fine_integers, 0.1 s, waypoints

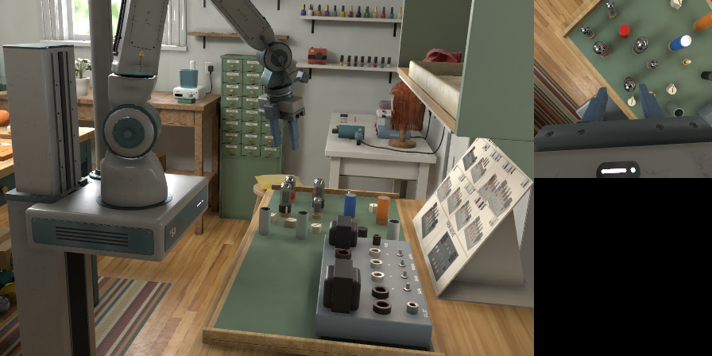R 364 237 198, 14 21 -97, 84 -54 1, 46. Base. Camera 545 -1118 496, -16 95 -28, 98 17 4
36390,23667,19839,-26296,-14466,-3473,4646,0,0,0

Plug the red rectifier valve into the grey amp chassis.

36506,28516,16226,-25039,-16134,-3357,4646,-1,0,-4
